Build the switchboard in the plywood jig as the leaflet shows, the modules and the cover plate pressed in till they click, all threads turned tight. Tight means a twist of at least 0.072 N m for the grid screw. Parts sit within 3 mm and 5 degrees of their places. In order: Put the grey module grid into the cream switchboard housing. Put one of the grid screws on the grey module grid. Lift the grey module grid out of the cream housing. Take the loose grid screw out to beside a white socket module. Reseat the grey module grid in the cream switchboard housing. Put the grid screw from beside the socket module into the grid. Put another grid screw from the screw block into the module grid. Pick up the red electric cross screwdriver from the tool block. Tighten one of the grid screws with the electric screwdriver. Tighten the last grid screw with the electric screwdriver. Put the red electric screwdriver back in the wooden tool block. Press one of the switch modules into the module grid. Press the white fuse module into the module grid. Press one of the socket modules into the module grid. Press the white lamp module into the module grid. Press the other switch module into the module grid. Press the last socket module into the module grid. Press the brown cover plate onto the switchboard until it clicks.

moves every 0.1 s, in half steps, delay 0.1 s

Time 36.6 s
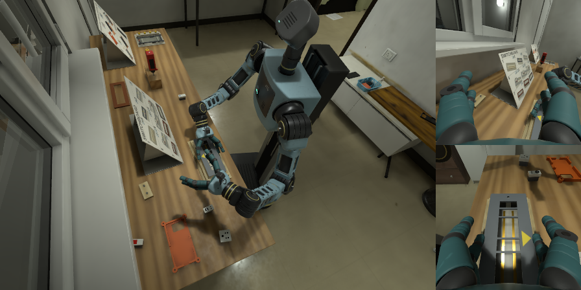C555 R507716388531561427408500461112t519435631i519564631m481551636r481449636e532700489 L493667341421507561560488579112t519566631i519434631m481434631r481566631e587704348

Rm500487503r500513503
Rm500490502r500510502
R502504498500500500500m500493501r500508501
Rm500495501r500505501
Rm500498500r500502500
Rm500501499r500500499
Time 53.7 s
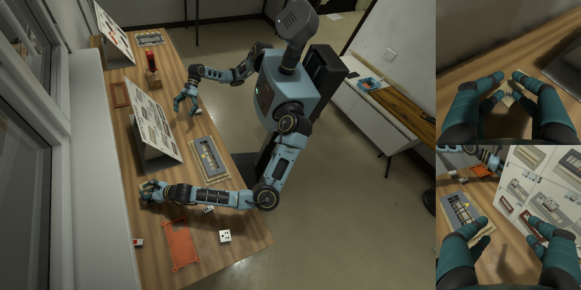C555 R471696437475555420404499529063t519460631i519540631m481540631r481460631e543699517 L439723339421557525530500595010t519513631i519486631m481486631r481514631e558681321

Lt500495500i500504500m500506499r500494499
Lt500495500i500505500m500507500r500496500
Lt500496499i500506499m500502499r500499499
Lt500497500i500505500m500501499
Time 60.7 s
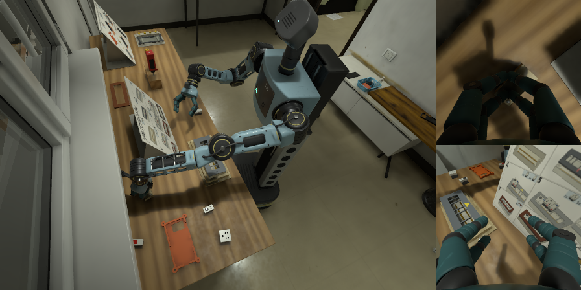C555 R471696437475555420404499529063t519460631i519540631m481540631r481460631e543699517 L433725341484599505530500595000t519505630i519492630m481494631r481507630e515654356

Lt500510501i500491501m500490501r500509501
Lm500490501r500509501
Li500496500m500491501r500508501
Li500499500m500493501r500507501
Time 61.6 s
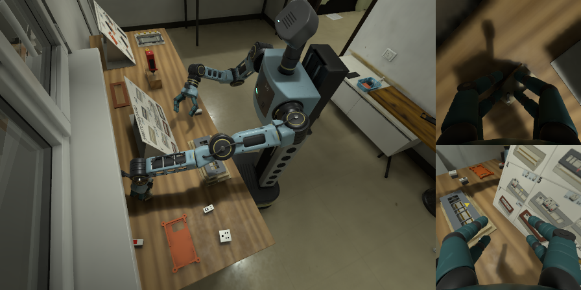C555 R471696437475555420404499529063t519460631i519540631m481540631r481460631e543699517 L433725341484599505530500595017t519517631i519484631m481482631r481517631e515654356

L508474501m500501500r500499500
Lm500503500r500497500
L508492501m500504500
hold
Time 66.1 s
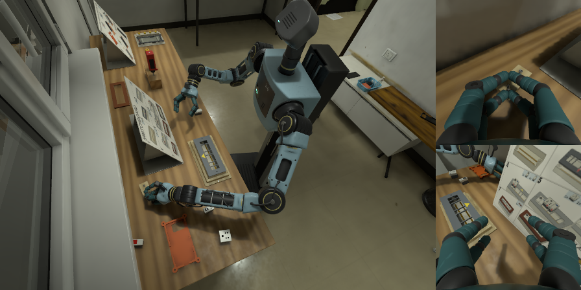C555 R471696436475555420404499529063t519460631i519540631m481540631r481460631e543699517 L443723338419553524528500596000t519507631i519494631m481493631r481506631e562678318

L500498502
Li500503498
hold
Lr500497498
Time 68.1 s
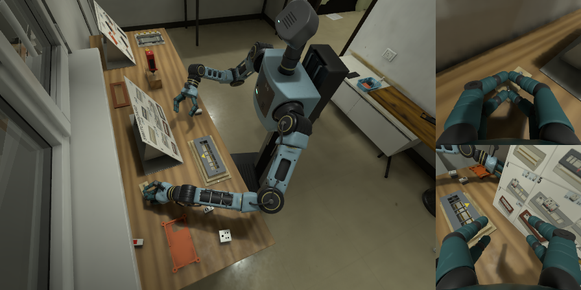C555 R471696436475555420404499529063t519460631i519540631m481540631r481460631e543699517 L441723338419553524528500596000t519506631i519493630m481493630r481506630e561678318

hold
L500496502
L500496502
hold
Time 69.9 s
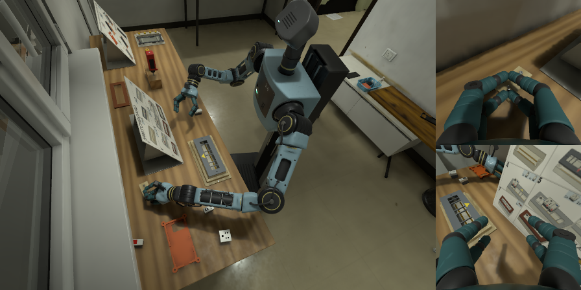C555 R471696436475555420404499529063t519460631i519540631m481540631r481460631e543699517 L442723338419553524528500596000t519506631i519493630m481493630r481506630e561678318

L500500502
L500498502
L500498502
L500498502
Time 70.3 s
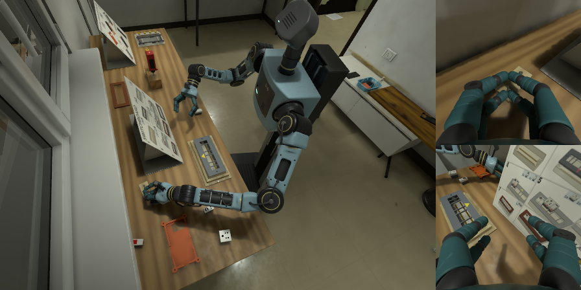C555 R471696436475555420404499529063t519460631i519540631m481540631r481460631e543699517 L441723338419553524528500596000t519506631i519493630m481493630r481506630e561679318

hold
hold
hold
hold
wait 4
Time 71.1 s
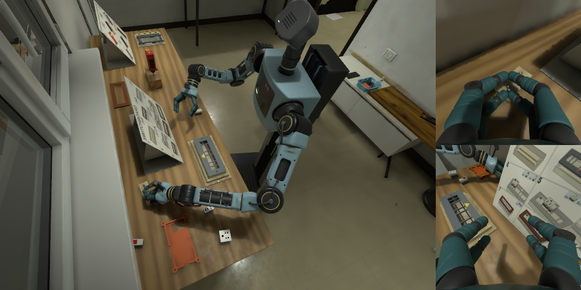C555 R471696436475555420404499529063t519460631i519540631m481540631r481460631e543699517 L441723338419553524528500596000t519506631i519493630m481493630r481506630e561679318

hold
L500498502500498502500
L500496502
hold
L500496502
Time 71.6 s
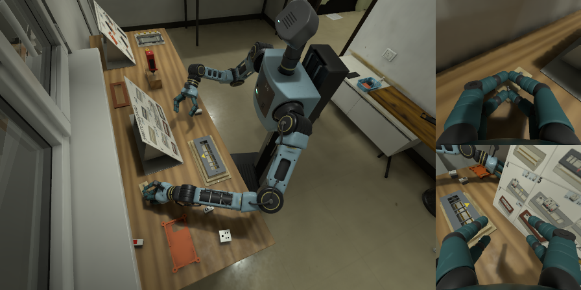C555 R471696436475555420404499529063t519460631i519540631m481540631r481460631e543699517 L441723338418553523528500596000t519506631i519493630m481493630r481506630e561679319

L500496502
L500496502
L500496502
L500496502
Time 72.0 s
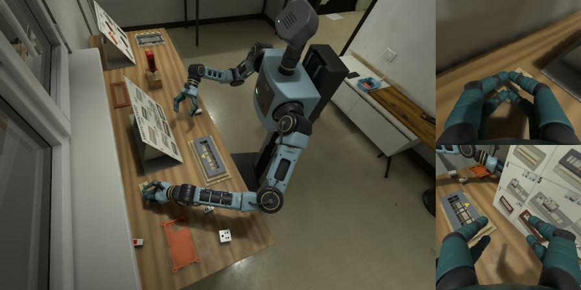C555 R471696436475555420404499529063t519460631i519540631m481540631r481460631e543699517 L441723338418553523528500596000t519506631i519493630m481493630r481506630e561679319

L500496502
L498496502
hold
hold
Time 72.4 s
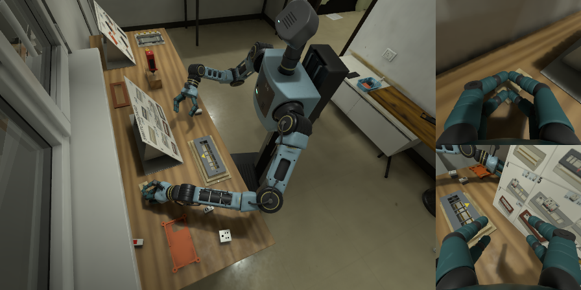C555 R471696436475555420404499529063t519460631i519540631m481540631r481460631e543699517 L440722338418553523528500596000t519506631i519493630m481493630r481506630e560679319

hold
hold
L502498502
hold
hold
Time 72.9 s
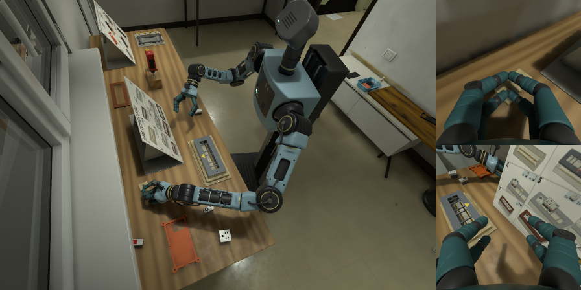C555 R471696436475555420404499529063t519460631i519540631m481540631r481460631e543699517 L440722338418553523528500596000t519506631i519493630m481493630r481506630e560679319

hold
L500498500500502500500
L500498500500502498500
L498498500
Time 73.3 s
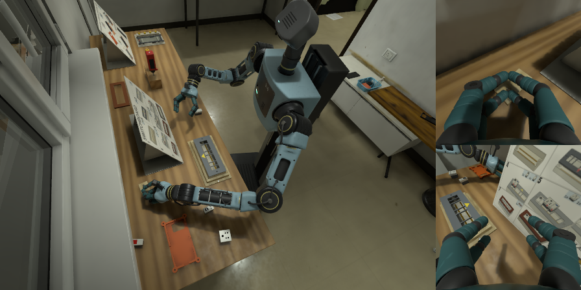C555 R471696436475555420404499529063t519460631i519540631m481540631r481460631e543699517 L440722339418553524528500596000t519506631i519493630m481493630r481506630e560679319

L498498502
hold
L500498502
L500498502
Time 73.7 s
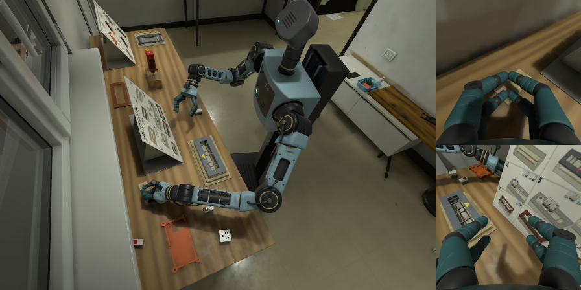C555 R471696436475555420404499529063t519460631i519540631m481540631r481460631e543699517 L439722338419553524528500596000t519506631i519493630m481493630r481506630e559679319

L500498502
L500498502
L500498502
L500498502
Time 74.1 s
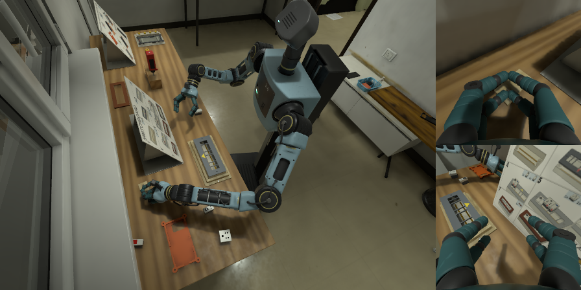C555 R471696436475555420404499529063t519460631i519540631m481540631r481460631e543699517 L439722339419553524528500596000t519506631i519493630m481493630r481506630e559679319

L500498502
hold
hold
Lt500498499
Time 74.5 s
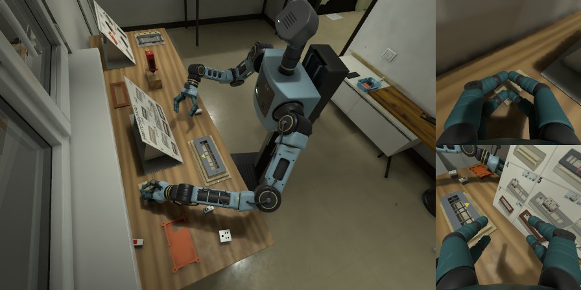C555 R471696436475555420404499529063t519460631i519540631m481540631r481460631e543699517 L439722339419553524528500596000t519506631i519493630m481493630r481506630e559679319

hold
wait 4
L500498502
hold
L498496502
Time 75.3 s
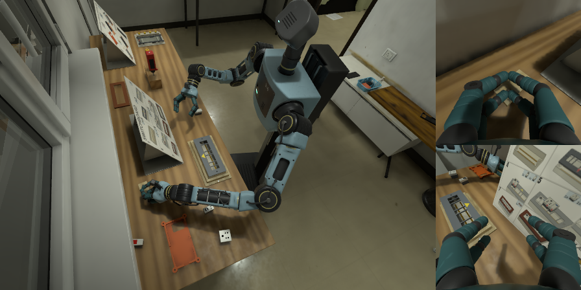C555 R471696436475555420404499529063t519460631i519540631m481540631r481460631e543699517 L439722339419553524528500596000t519506631i519493630m481493630r481506630e559679319

hold
L498496500
hold
L498498502
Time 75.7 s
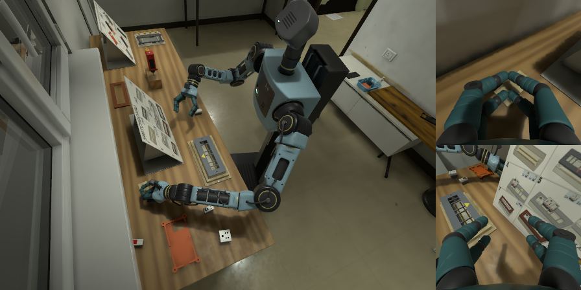C555 R471696436475555420404499529063t519460631i519540631m481540631r481460631e543699517 L438722339419553524528500596000t519506631i519493630m481493630r481506630e558679320

L498498502
hold
hold
L500498502
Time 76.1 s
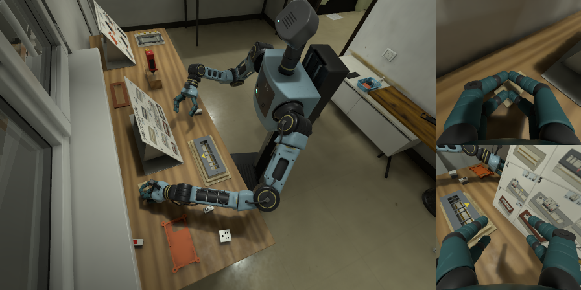C555 R471696436475555420404499529063t519460631i519540631m481540631r481460631e543699517 L438722339419553524528500596000t519506631i519493630m481493630r481506630e558679320

hold
Lt500499499
L500498500
hold
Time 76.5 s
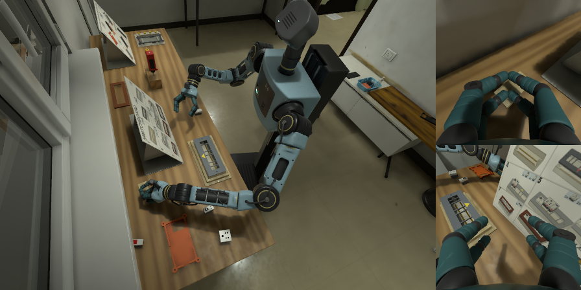C555 R471696436475555420404499529063t519460631i519540631m481540631r481460631e543699517 L437722339419553524528500596000t519506630i519493630m481493630r481506630e558679320

Lt500498499
hold
hold
hold
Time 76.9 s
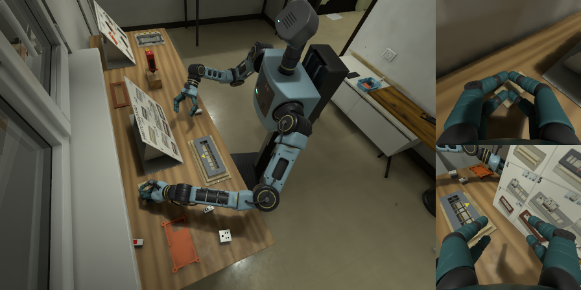C555 R471696436475555420404499529063t519460631i519540631m481540631r481460631e543699517 L437721339419553524528500596000t519507630i519493630m481493630r481506630e557679320

L502498502
Li500504499
hold
hold
hold
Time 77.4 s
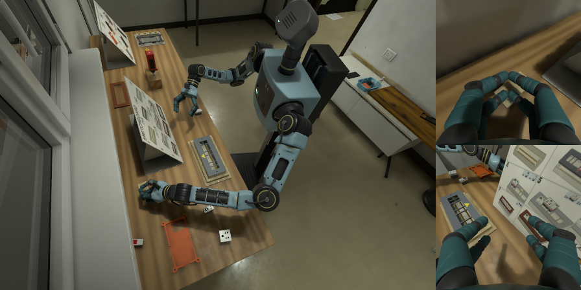C555 R471696436475555420404499529063t519460631i519540631m481540631r481460631e543699517 L437721339419553524528500596000t519507630i519494630m481493630r481506630e557679320

hold
hold
hold
L500496500
hold
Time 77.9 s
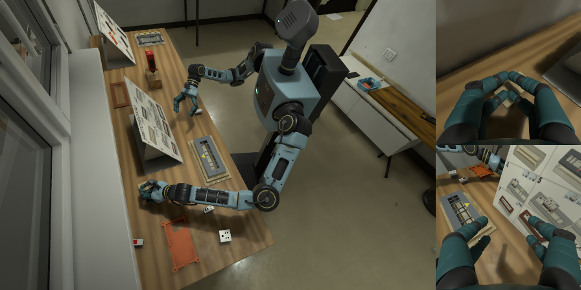C555 R471696436475555420404499529063t519460631i519540631m481540631r481460631e543699517 L437721339419553524528500596000t519507630i519494631m481493630r481506630e557679320

L498496500
hold
L498496502
L498496500
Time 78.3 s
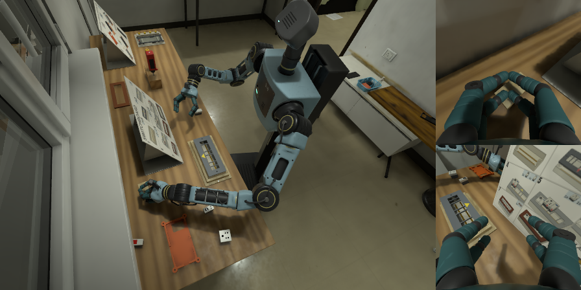C555 R471696436475555420404499529063t519460631i519540631m481540631r481460631e543699517 L437721339419553524529500596000t519507630i519494631m481493630r481506630e557679320

L498496500i500503498
L498498500
L498498500
L498498500
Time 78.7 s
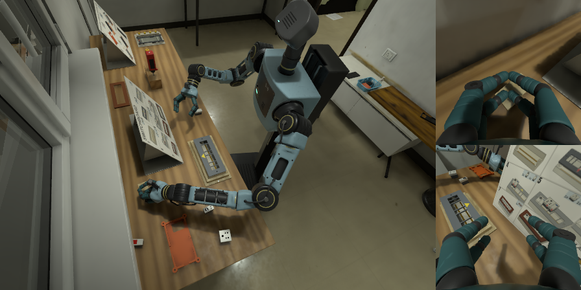C555 R471696436475555420404499529063t519460631i519540631m481540631r481460631e543699517 L436721338419553524528500596000t519507630i519494630m481493630r481506630e556679320

hold
L500498502
L500498502
hold
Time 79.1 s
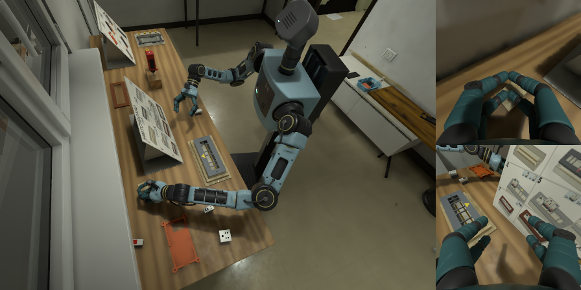C555 R471696436475555420404499529063t519460631i519540631m481540631r481460631e543699517 L436721338419553524528500596000t519507630i519493630m481493630r481506630e556679321

hold
hold
hold
hold
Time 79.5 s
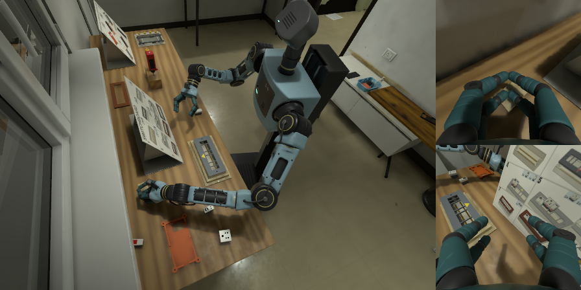C555 R471696436475555420404499529063t519460631i519540631m481540631r481460631e543699517 L436721338419553524528500596000t519507630i519493630m481493630r481506630e556679321

L500498500
hold
hold
L502496502
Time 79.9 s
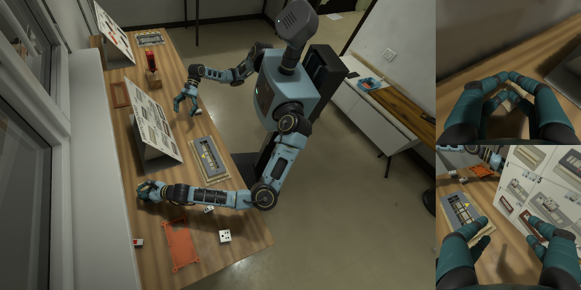C555 R471696436475555420404499529063t519460631i519540631m481540631r481460631e543699517 L435721338419553524528500596000t519507630i519493630m481493630r481506630e556679321

hold
hold
L502496500
L502494500
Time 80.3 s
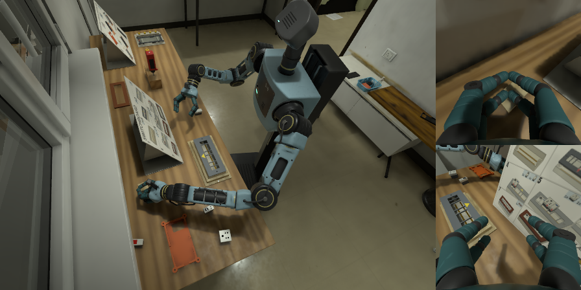C555 R471696436475555420404499529063t519460631i519540631m481540631r481460631e543699517 L435721338419553524528500596000t519507630i519493630m481493630r481506630e556679321

L502490500
L502488502
hold
hold
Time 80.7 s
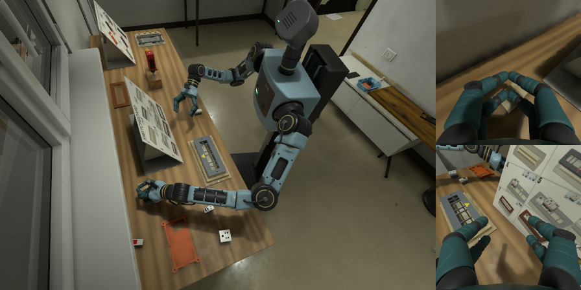C555 R471696436475555420404499529063t519460631i519540631m481540631r481460631e543699517 L435719338419553524528500596000t519507630i519493630m481493630r481506630e556679321

hold
L502498500
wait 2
Lt500500499i500502499m500501499r500499499
Lt500506500i500495500m500494500r500506500
Lt500513501i500487501m500487501r500514501
Lt500514501i500485501m500485501r500516501
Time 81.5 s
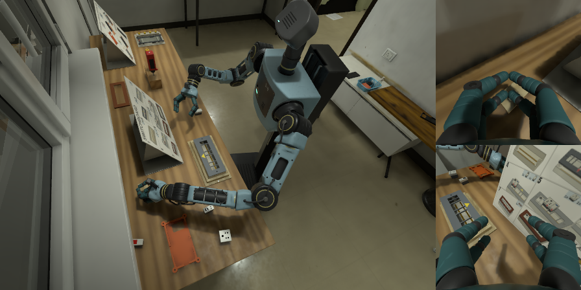C555 R471696436475555420404499529063t519460631i519540631m481540631r481460631e543699517 L435719338419553524528500596002t519510630i519492630m481491630r481508630e556678320

Li500489501m500489501r500511501
Lt500504500m500495500
Li500499500m500499500r500501500
Lt500499500m500501500
Lr500499500
hold
Lt500499500i500501500m500501500
hold
Lt500499500m500501500r500499500e499492496
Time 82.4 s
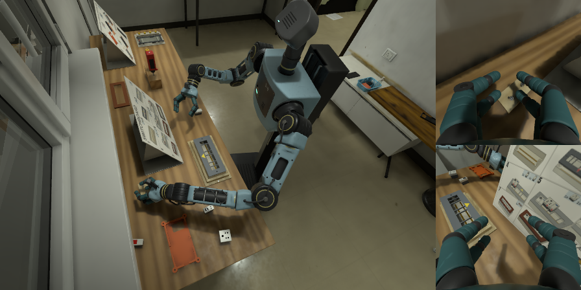C555 R471696436475555420404499529063t519460631i519540631m481540631r481460631e543699517 L435719338419553524528500596024t519520631i519480631m481480631r481520631e556679320

Li500501500m500501500e493480489
Le489464480
Le487456478
Le485456480
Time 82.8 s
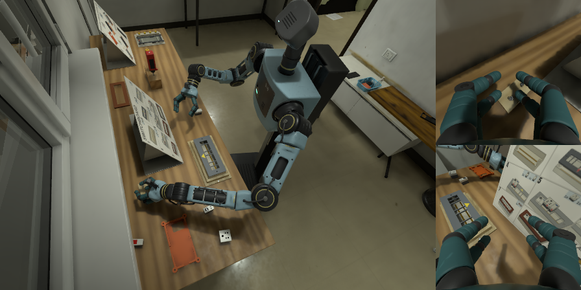C555 R471696436475555420404499529063t519460631i519540631m481540631r481460631e543699517 L435719338419553524528500596023t519519631i519481631m481480631r481519631e555676319

Le484454482
Le484458486
hold
hold
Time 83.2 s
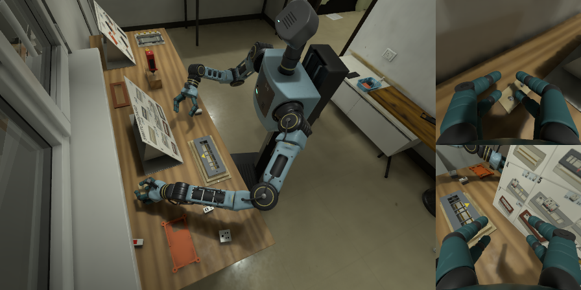C555 R471696436475555420404499529063t519460631i519540631m481540631r481460631e543699517 L435719338419553524528500596022t519519631i519481631m481481631r481519631e553668315

hold
hold
hold
L502498502500492502500t500497500i500503500m500503500r500497500
L503500505499484504500i500504499m500505499r500495499
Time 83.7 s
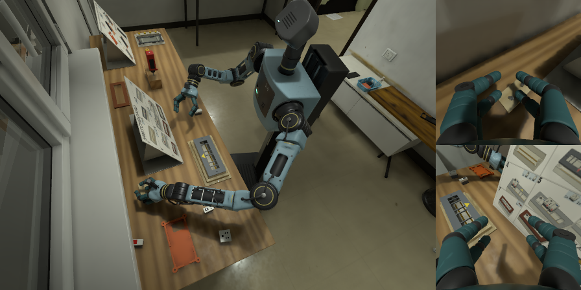C555 R471696436475555420404499529063t519460631i519540631m481540631r481460631e543699517 L435719338419553524528500596022t519519631i519481631m481481631r481519631e553667315

L505500509499474506500t500497500i500503500m500503500r500497500
L505500509499466508500t500497499i500505498m500505498r500495498
L505498505499458510500t500501500i500499500m500499500r500499500
L504496501499454510500t500500501i500500501m500500501r500501500e520578543
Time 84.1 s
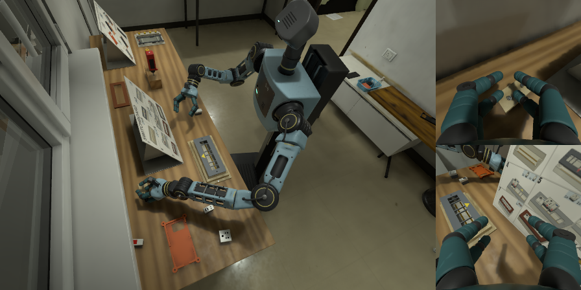C555 R471696436475555420404499529063t519460631i519540631m481540631r481460631e543699517 L436720339416552515517501598016t519516631i519484631m481484631r481516631e555671316

L504496499499452510500t500501501r500502501
L504498501498450512500
L506500503498450512500
L506500503499452510500
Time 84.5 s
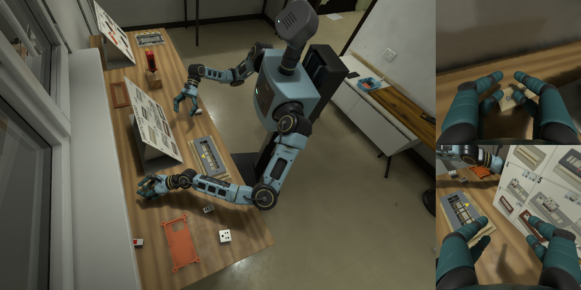C555 R471696436475555420404499529063t519460631i519540631m481540631r481460631e543699517 L436719339412548493492501600016t519517631i519484631m481484631r481516631e558683324

L506498503499454510500
L505498505499456510500
L503500505499464508500
L503500505499472506500e488530557
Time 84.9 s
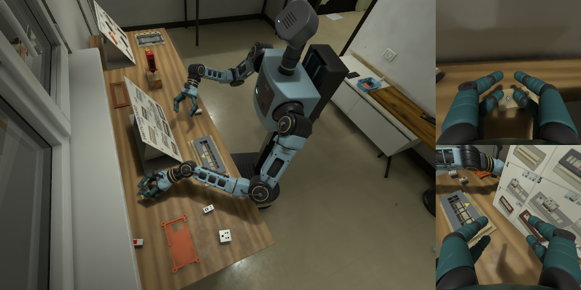C555 R471696436475555420404499529063t519460631i519540631m481540631r481460631e543699517 L437719339415543470467500594016t519517631i519484632m481484632r481516631e557693334

L503500505497482504500
hold
hold
hold
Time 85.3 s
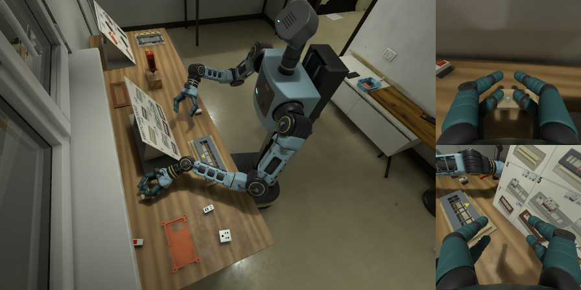C555 R471696437475555420404499529063t519460631i519540631m481540631r481460631e543699517 L437719339418540459456500590016t519517631i519484632m481484632r481516631e556697341

L502500500500500500500
hold
hold
hold
hold
L500500500
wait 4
